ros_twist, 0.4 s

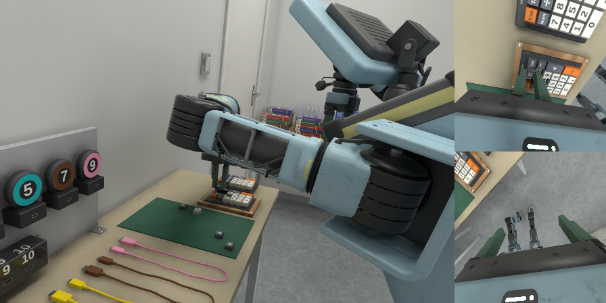R 331 -156 233, 0 0 -100, 0 -100 0, 110. L 566 62 48, 0 0 -100, -90 -43 0, 17. Base. Camera -35 717 398, 64 -72 -27, -73 -68 10

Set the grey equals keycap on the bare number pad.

right_twist: {linear: {x: 0.000, y: 0.000, z: 0.000}, angular: {x: 0.00, y: 0.00, z: 0.00}}
right_gripper: {position: 0.110}
left_twist: {linear: {x: -0.001, y: 0.003, z: -0.029}, angular: {x: 0.00, y: 0.00, z: 0.00}}
left_gripper: {position: 0.000}
cmd_vel: {linear: {x: 0.000, y: 0.000}, angular: {z: 0.000}}
